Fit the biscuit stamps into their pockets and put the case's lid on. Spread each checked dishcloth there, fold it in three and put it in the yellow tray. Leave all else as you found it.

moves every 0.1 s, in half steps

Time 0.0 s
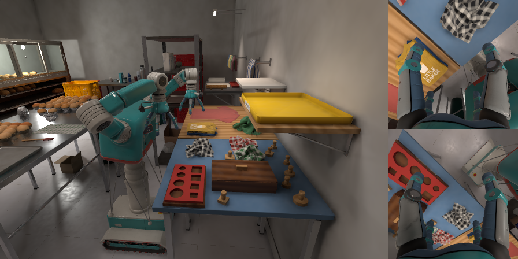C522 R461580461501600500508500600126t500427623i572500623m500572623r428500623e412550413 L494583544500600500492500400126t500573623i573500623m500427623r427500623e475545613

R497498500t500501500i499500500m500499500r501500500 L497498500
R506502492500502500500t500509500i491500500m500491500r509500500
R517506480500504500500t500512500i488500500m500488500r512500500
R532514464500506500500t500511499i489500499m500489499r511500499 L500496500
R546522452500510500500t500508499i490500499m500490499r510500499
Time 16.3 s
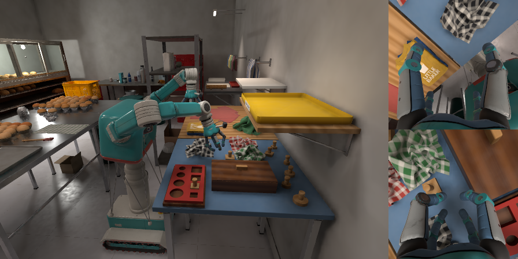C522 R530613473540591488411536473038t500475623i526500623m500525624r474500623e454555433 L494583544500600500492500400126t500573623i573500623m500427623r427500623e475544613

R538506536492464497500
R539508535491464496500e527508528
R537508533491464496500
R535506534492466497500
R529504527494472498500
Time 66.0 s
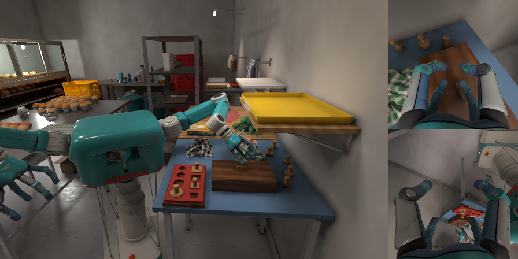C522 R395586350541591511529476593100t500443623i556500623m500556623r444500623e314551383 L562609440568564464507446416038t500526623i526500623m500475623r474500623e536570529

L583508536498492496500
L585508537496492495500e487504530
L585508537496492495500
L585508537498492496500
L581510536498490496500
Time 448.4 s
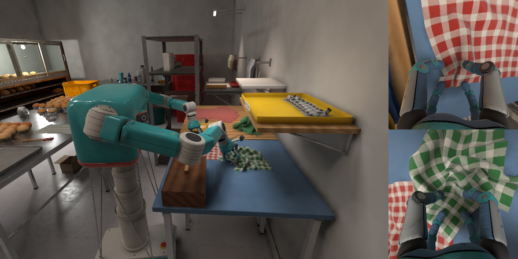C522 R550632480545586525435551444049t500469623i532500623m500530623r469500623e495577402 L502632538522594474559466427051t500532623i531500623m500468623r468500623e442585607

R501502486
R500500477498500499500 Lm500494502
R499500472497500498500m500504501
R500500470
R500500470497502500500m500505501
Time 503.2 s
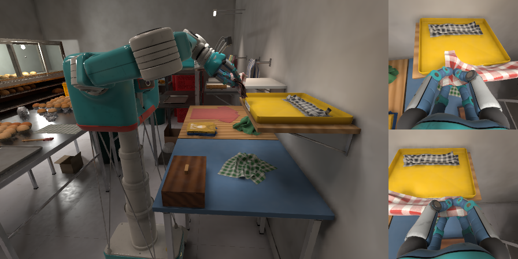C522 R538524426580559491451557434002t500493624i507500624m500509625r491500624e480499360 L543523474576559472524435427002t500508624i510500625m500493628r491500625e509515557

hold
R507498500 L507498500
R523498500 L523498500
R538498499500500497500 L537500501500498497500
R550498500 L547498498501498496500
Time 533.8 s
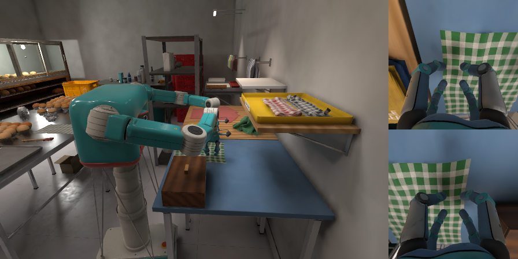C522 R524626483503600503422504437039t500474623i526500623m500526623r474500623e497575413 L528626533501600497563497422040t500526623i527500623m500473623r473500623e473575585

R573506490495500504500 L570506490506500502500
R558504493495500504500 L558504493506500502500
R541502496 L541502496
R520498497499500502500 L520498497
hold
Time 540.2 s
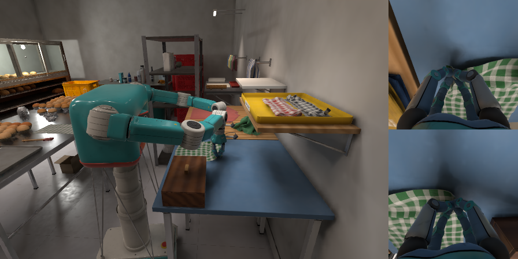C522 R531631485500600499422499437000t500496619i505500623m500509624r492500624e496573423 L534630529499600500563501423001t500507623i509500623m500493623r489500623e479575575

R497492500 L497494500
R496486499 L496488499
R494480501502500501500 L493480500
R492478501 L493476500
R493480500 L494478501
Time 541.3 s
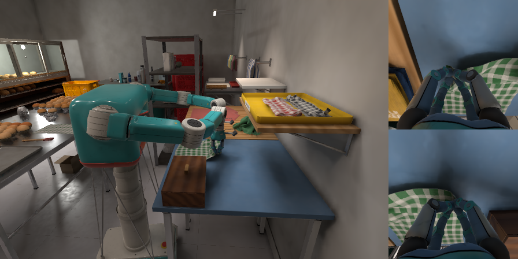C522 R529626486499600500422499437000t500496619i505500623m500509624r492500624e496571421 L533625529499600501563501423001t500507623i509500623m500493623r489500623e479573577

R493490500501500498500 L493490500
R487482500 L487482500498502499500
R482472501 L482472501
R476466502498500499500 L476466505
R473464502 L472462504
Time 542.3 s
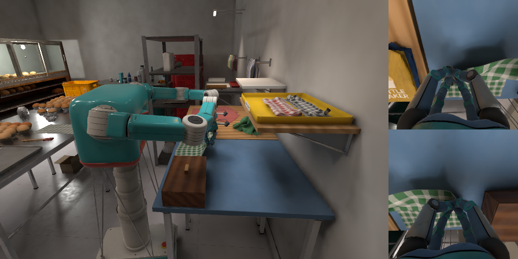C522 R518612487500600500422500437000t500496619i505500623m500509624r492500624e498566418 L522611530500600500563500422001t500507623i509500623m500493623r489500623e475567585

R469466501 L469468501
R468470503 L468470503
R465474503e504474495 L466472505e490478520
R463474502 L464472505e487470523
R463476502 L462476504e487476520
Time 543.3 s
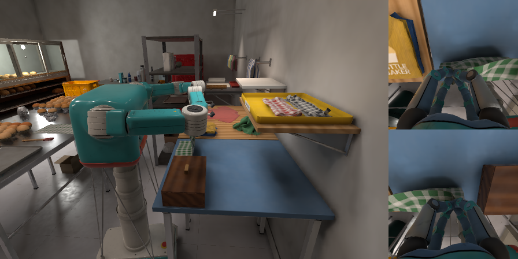C522 R499600489500600500422501437000t500496619i505500623m500509624r492500624e499556417 L503599532500600500563500422001t500507623i509500623m500493623r489500623e469559595

R468486503 L468486503
R478488503 L476488502
R487492500 L486492502
R494496501
hold
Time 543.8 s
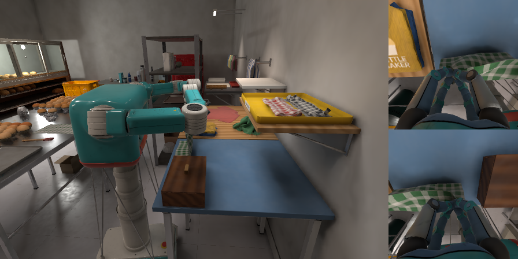C522 R494598489500600500422500437000t500496619i505500623m500509624r492500624e499555418 L497597532500600500563500422001t500507623i509500623m500493623r489500623e467558597

hold
hold
hold
hold
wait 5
L498502499
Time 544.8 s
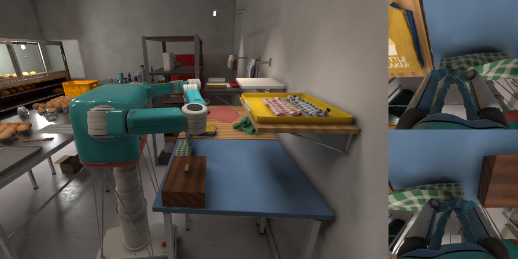C522 R494598489500600500422500437000t500496619i505500623m500509624r492500624e499555418 L498597532500600500563500422001t500507623i509500623m500493623r489500623e467558597

R496498499 L498508499
R494500501 L496516499
R492502501 L493520500
R486506502498498499500 L489518502500498500500
R482508501 L484516501
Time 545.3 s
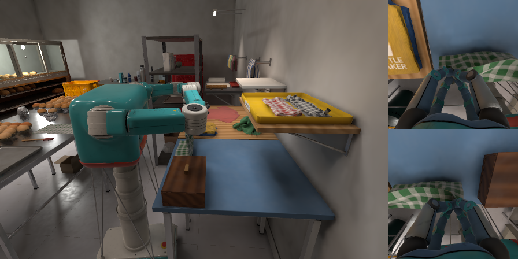C522 R493599489500600500423500437000t500496619i505500623m500509623r492500624e499556418 L497602532500600500563500422001t500507623i509500623m500493623r489500623e467560597

R479508501500500500500 L482512501
R479508501 L479508501
R482508501 L483506502
R487506500 L489504502
R493502500 L494500501
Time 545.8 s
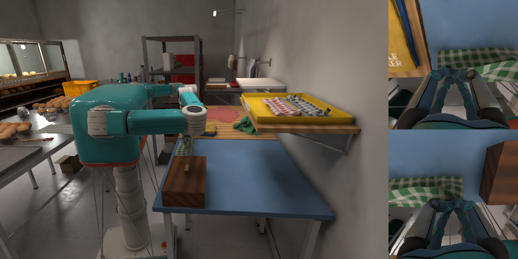C522 R488602490500600500423500437000t500496619i505500623m500509623r492500624e499557419 L492605533500600500563500423001t500507623i509500623m500493623r489500623e465562599

hold
L498498499
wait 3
R497498500 L497498500
R494500501 L493500500
R490506500 L489504502
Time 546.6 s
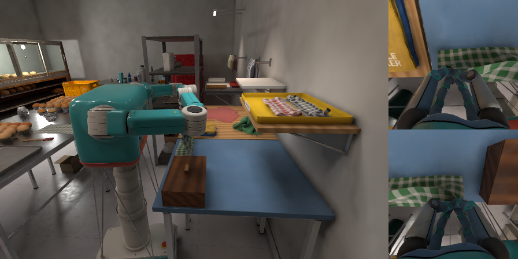C522 R488602490500600500423500437000t500496619i505500623m500509623r492500624e499558419 L492605533500600500563500423001t500507623i509500623m500493623r489500623e465562599

R486512502 L483510502
R483516502 L478516503
R482518501 L475518503
R480518500 L476516502
R482518501 L476516502
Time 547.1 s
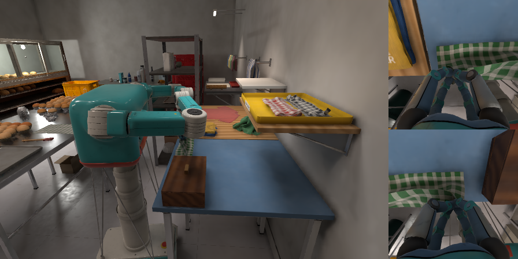C522 R483607490500600500423500437000t500496619i505500623m500509623r492500624e498561420 L487610533500600500563500423001t500507623i509500623m500493623r489500623e462564601

R482518501 L476518502500502500500
R482518501 L478518503
R482520501 L478518503
R480520503 L478516503
R480520503 L479516501
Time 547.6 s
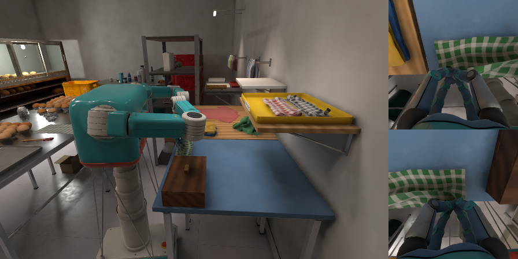C522 R479613491500600500423500437000t500496619i505500623m500509623r492500624e498564421 L481615534500600500563500422001t500507623i509500623m500493623r489500623e459567603

R482522501 L477518500
R482522501 L479518501
R482520501 L479518501
R482520501 L479518501
R484516501 L483514502
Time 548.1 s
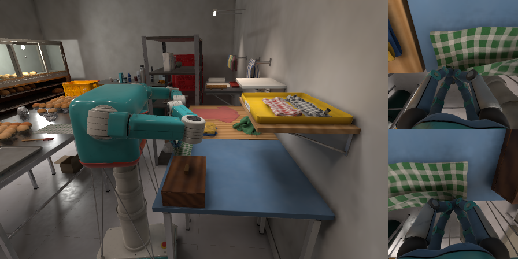C522 R474620491500600500423500436000t500496619i505500623m500509623r492500624e497568423 L475621535500600500563500422001t500507623i509500623m500493623r489500623e457571604

R490512500 L489510502
R494504501 L493502500
R497500500
hold
hold
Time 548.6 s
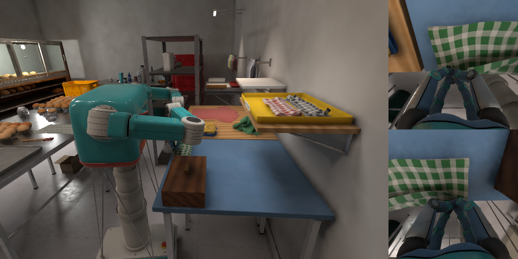C522 R473622492500600500423500437000t500496619i505500623m500509623r492500624e496569423 L474623535500600500563500422001t500507623i509500623m500493623r489500623e456572605

R503500500 L503500500
R507502498 L507504500
R512504497 L511506498
R517508498500502500500 L514508498
R517512498 L514508498
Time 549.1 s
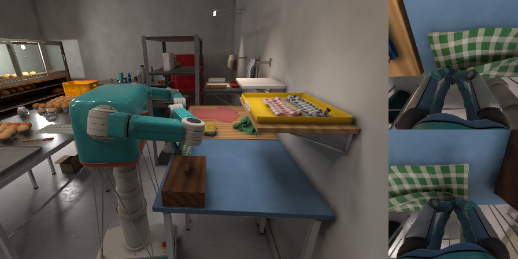C522 R476624491500600500422500437000t500496619i505500623m500509623r492500624e497570422 L477625535500600500563500422001t500507623i509500623m500493623r489500623e456573604

R517512498 L511510498
R514512498 L511512498
R513514500 L511512498
R511516498 L510512500
R511516498 L508512499
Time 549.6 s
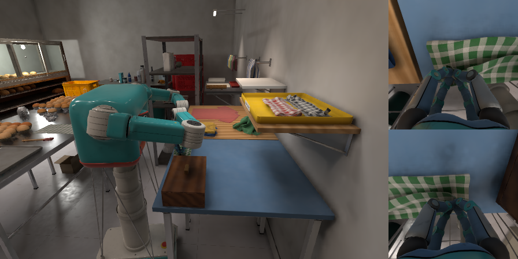C522 R480628491500600500422500437000t500496619i505500623m500509624r492500624e496572420 L480628534500600500563500422001t500507623i509500623m500493623r489500623e457575603

R511516498 L507514498
R508516499 L506514499
R506514499 L503510500
R503510500 L501508498
hold
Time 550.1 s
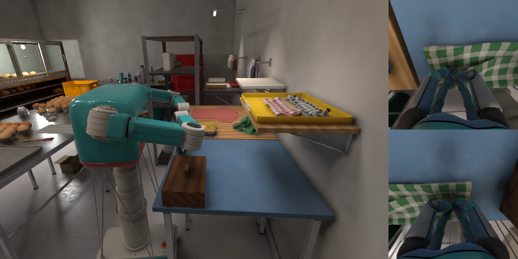C522 R482632490500600500422500437000t500496619i505500623m500509624r492500624e496574420 L482632534500600500563500422001t500507623i509500623m500493623r489500623e457577602

hold
hold
R500498500 L502496501498498499500
R503498500 L504498501
R504500501 L507498500
R506500499502500501500 L510498497
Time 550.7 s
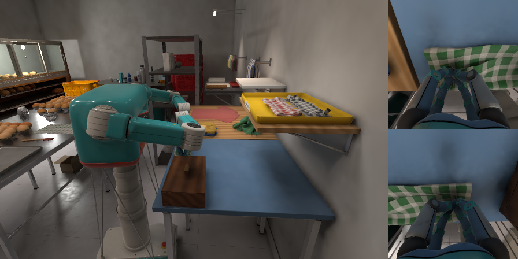C522 R483633490500600500422500437000t500496619i505500623m500509624r492500624e496574420 L483632534500600499564499423001t500507623i509500623m500493623r489500623e457577602

R506502499 L510500497
R506504499 L508502499
R503504500 L506502499
R500502500 L503502500
L500502500
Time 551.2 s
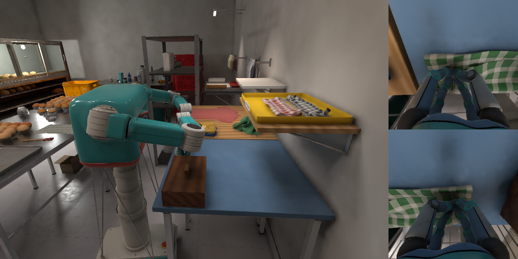C522 R484634490500600500422500437000t500496619i505500623m500509624r492500624e496575419 L485633534500600499563499423001t500507623i509500623m500493623r489500623e458578601

hold
hold
hold
R498500499t500516486i467500466m500462465r538500463 L500496500t500475479i463500465m500535466r538500466
R501500496t500502497i485500486m500481485r519500484 L503496502t500491491i482500485m500517485r520500485
R502498494t500483503i512500498m500508497r491500497 L505498504t500512499i508500498m500490498r494500498
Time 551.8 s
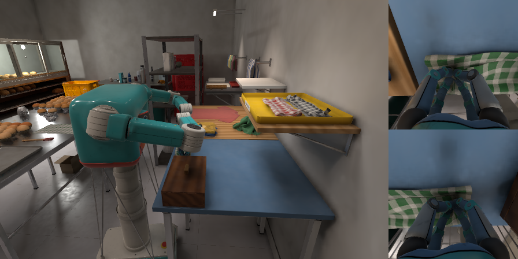C522 R485634490500600501422500437002t500495618i506500622m500510623r491500623e496575419 L486633534500600499563499423003t500508622i509500622m500492622r488500622e458578601

R502496494t500477505i522500501m500518500r481500499 L504498505t500520500i519500500m500480500r484500500
R501498496i525500502m500520501r478500500 L504498505t500522502i521500501m500477502r481500501
R501498496i517500502m500515502r485500502 L505498504t500512501i515500501m500484502
R502498494i506500501m500506501r494500501 L505498504t500503501i506500501m500494501r494500501
R504498495m500501500 L505496504i501500500r500500501
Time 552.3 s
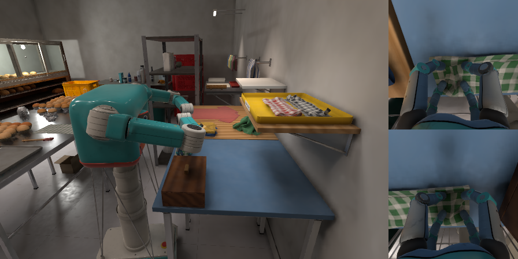C522 R486634488500600501422500437042t500473623i528500623m500529623r472500623e496575417 L487633535500600499563499423044t500529623i529500623m500471623r471500623e458577602

R502498497t500499500m500499500 L504498505m500501500
R501498496 L504500505i499500500r501500500
R501500496 L505500504
R502500494 L505500504
hold
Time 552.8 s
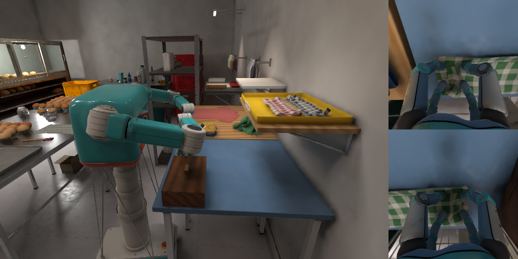C522 R486634487500600501422500437042t500472623i527500623m500528623r472500623e497575416 L489634536500600499563499423043t500528623i527500623m500472623r472500623e457577602

R500498497 L499500502
L499500502
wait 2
Lt500499499
R500500500i502500500 L498500499
hold
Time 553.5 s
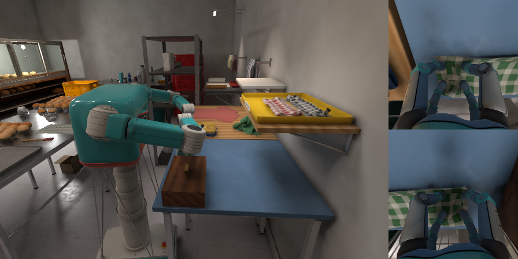C522 R486635487500600500422500437042t500472623i527500623m500528623r472500623e497575415 L489634537500600499563499423042t500527623i527500623m500472623r472500623e457577602

L497500500
R497498500i502500501
R493498500 L494500501
R487500500 L489500502t500501501
R482500501 L480500503
R477498500 L478500503i500500501
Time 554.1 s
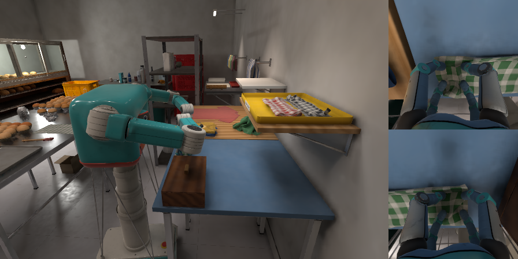C522 R484635487500600500422500437042t500472623i528500623m500527623r472500623e496575416 L487635537500600499564499423042t500528623i527500623m500473623r473500623e456577603

R474500501 L475500503502500501500m500499501
R474500501 L474500505i501500501
R474498501497498500500 L474500505
R474500501m500501500 L475502503
R474500501500500500500 L475500503
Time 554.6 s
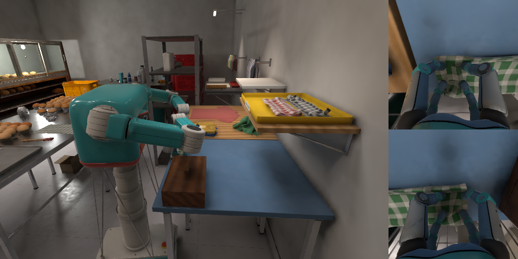C522 R478635488500600499423500436042t500472623i528500623m500527623r472500623e496576418 L481635538500600500563500423042t500528623i527500623m500473623r472500623e454577605

R476500502 L474500505502500501500
R479498501r501500500 L478500503
R484498501 L485500504t500499500
Rm500502501 L490500503m500498500
Rm500501500
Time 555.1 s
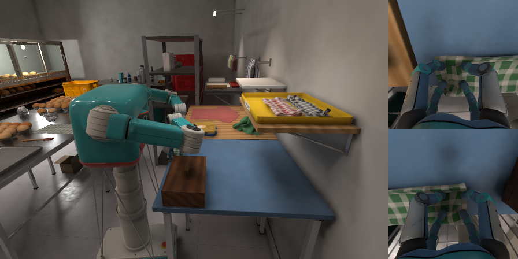C522 R473635488500600500423500437042t500472623i528500623m500528623r472500623e495577419 L476635538500600500563500423042t500528624i527500623m500473623r472500623e452577606

R498500499i501500500
Rt500501499i500500501m500501500
R498498499i500500501m500501501 Lt500499499
R498492499 L499494502
R500484500i501500500 L499484502
R499472502 L500472500i501500499m500501500
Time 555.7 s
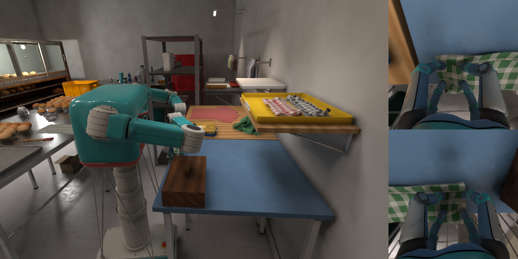C522 R473633488500600500423500437042t500473623i528500624m500529624r473500623e496576419 L476633539500600500563500423043t500527623i528500624m500471623r472500623e452576606

R497464500i500500499m500499499 L498466499m500501500
R498462499t500499501 L498462499t500501501i500500499
R500464500m500499500 L498464499
R500472500 L500470500
R500480500 L500478500i500500501
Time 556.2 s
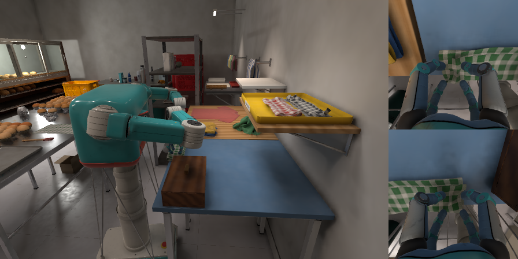C522 R473625488500600500423500437042t500472623i528500623m500528623r473500623e497571420 L476624538500600500563500423043t500528624i528500623m500472623r472500623e453572607

R498486499
hold
hold
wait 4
L499498502
hold
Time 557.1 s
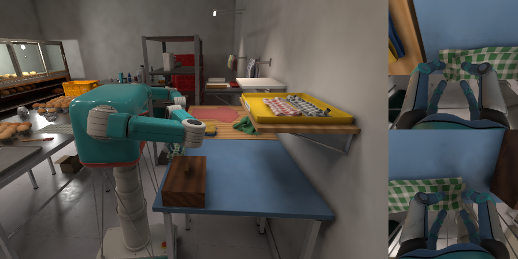C522 R473624488500600500423500437042t500472623i528500623m500527623r473500623e497571420 L476624539500600500563500423043t500528624i528500623m500472623r472500623e453571607

hold
hold
B496500502
B486500508
B473500518
B460499526
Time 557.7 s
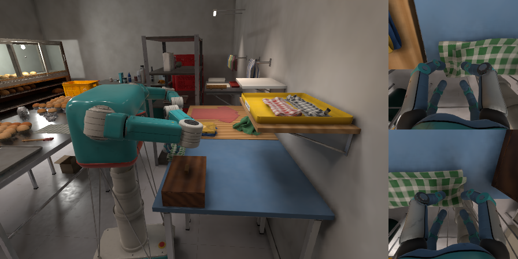C522 R467624488499600500424499435042t500472623i528500623m500527623r473500623e492571421 L469624539499600500565501424043t500528624i528500623m500472623r472500623e444571607

R494496501 B450500533
B444500536
B442500542
L497498500 B444501543
B451502542
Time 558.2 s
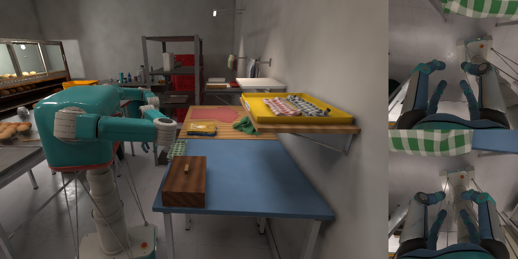C522 R435623489500600500431500428042t500472623i528500623m500527623r473500623e467571424 L432624540500600500572500431043t500528624i528500623m500472623r472500623e401571605

B461502540
B473502536
B487503529
hold
hold
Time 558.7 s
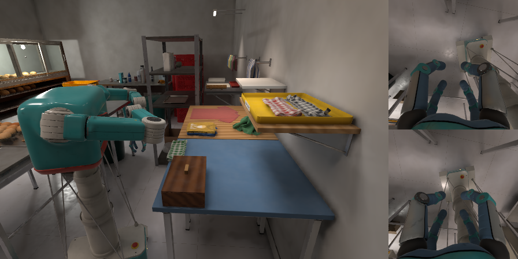C522 R422624492500600500436500423042t500472623i528500623m500527623r473500623e458571429 L415624542500600500577500436043t500528624i528500623m500472623r472500623e379571604

L501496498
L495494496
hold
hold
hold
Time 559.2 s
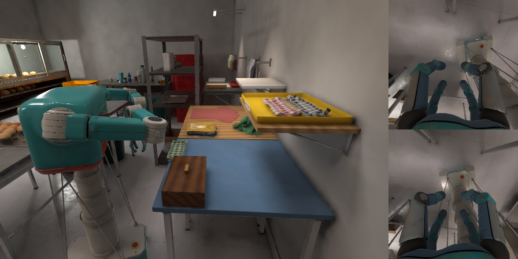C522 R422624492500600500437500423042t500472623i528500623m500527623r473500623e458571429 L415624542500600500577500437043t500528624i528500623m500472623r472500623e379571604

hold
R500498500501500496500t500497500i503500500m500503500r497500500 L504498498501502496500t500503500i503500500m500497500r497500500 B500500500
R507500500500502490500t500489500i511500500m500512500r488500500 L513500500499502492500t500511500i511500500m500489500r489500500
R510502500500504487500t500481500i519500500m500520500r480500500 L520502497497504488500t500519500i519500500m500481500r481500500
R512504501499504484500t500476500i525500500m500525500r475500500 L527504498498504483500t500524500i524500500m500475500r475500500
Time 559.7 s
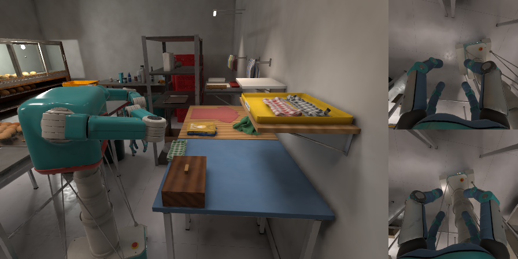C522 R423624492506600500436504424063t500461624i537500623m500537624r463500624e458570430 L417624542505600499576496435063t500539624i537500624m500463623r463500623e378571604

R514504501500504480500t500475500i527500500m500527500r473500500 L530504497497506480500t500525500i527500500m500473500r473500500
R514502501500504480500t500478499i523500499m500522499r477500499 L527502498496506482500t500522499i523500499m500477499r477500499
R514502501502504481500i514500499m500514499r486500499 L527502498496506482500m500486499r486500499
R514504501500504480500 L530504497497504480500t500506499
R514504501499504482500 L530504497497504480500
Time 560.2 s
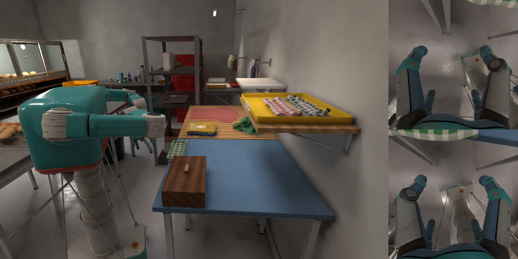C522 R428626492524597499434516426122t500432623i567500623m500567624r433500623e457567434 L426626541523597496571481432122t500568623i567500623m500433623r433500623e376574605

R514504501499504482500t500501500i501500500 L527504498497506480500
R514504501502504481500t500501500 L527504498498506483500
R516504499500504480500 L527504498498506483500t500499500
R516506499500504480500 L528506496497506480500
R517508500500504480500 L528508496497506480500
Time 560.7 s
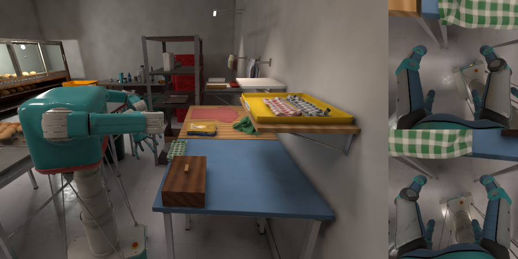C522 R433628492541591498435527429122t500432623i568500623m500568623r433500623e456565438 L435627540539592492562467429122t500568623i568500623m500433623r433500623e374577605

R520508500500504483500e494486515 L527510498496504482500
R524510498500504483500e494472518 L528512496496504482500
R524514498500504480500e492482517 L528514496497506480500
R524514498500504480500 L528514496497506480500
R525514497499504482500 L527514498496506482500
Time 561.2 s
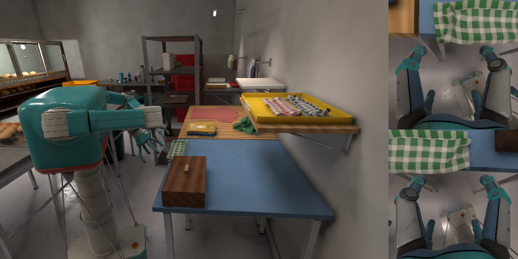C522 R440631492556583496439539431122t500432623i568500623m500568623r433500623e454562442 L443631539554583487552455427122t500567623i568500623m500433623r433500623e371582604

R528516496500504483500 L527516498498506483500
R527516498502504481500 L527514498499504482500
R524514498500506480500 L526514495497504480500
R522512497500506480500e487498520 L525512497497506480500
R522512497500504483500e485488524 L526512499496506482500
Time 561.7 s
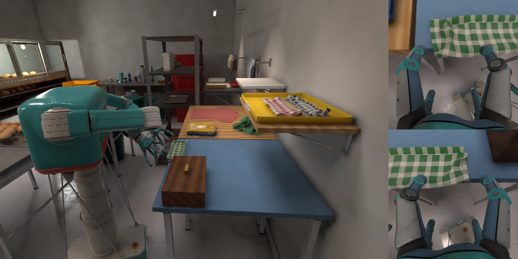C522 R448636491570571493443549434122t500432623i568500623m500568623r433500623e451564445 L451636538566573482539446426122t500567623i568500623m500433623r433500623e369588602

R531512496500502487500e494488511 L532512497497504488500
R538512496 L539512495
R536510495 L536508495500500497500
R528504496 L526502495
L511500498
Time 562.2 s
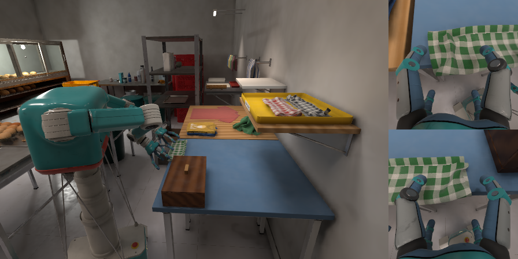C522 R457639490574567492446552434122t500432623i568500623m500568623r433500623e452562445 L461639537570568479534442426122t500567623i568500623m500433623r433500623e372592599

R501498498
R498498499
hold
Rt500504500i495500500m500497500r504500500 Lt500496500i496500500m500504500r504500500
R502496501t500512500i487500500m500489500r512500500 L502496501t500488500i488500500m500512500r512500500e506494499
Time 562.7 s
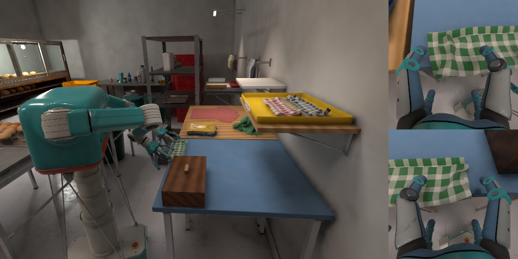C522 R457639490574567492446552434120t500434623i566500623m500567624r434500623e452562445 L461639537570568479534442426119t500566623i567500623m500434623r434500623e373592599

R504494501t500512500i488500500m500489500r512500500 L504496501t500488500i488500500m500512500r512500500e507492500
R506494499i488500500m500490500r511500500 L506496499i489500500m500511500r511500500
R506496499t500505500i488500500m500489500r511500500 L504496498t500495500i488500500m500512500r512500500
R506496499t500504500i488500500m500489500r512500500 L504494498t500496500i488500500m500512500r512500500
R506494499t500505500i488500500m500489500r512500500 L504494498t500495500i488500500m500512500r512500500
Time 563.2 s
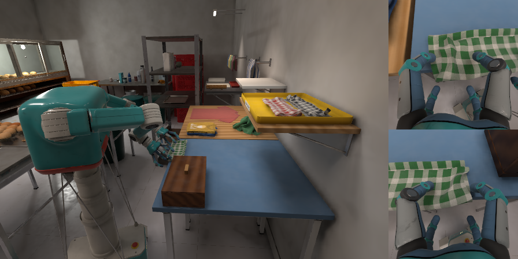C522 R459638490574567492446552434089t500447623i547500623m500550624r452500623e452561444 L463638537570568480535442426087t500553623i548500623m500453623r453500623e374591599

R504494501t500507500i490500500m500489500r511500500 L506494499t500493500i489500500m500511500r511500500
R504496501t500508500i495500500m500490500r505500500 L506494499t500492500i495500500m500505500r505500500
R506496499t500509500i496500500m500495500r505500500 L506494499t500491500i495500500m500504500r504500500
R506494499t500510500m500496500 L506496499t500490500
R506494499t500507499i487500497m500487497r514500497 L504496498t500493499i486500497m500514497r514500497
